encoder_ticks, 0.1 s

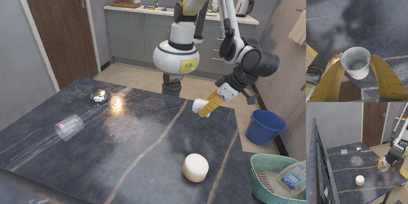R joints 19 58 133 -16 110 -52, 558 -255 803, -40 -14 -90, 48 -87 -8, 64. Torso joints 76. Camera 882 -699 1201, -68 41 -61, 48 88 5
2265,2706,3561,1863,3296,1460,64,76

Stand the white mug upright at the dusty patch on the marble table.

2308,2653,3570,1907,3216,1484,54,77
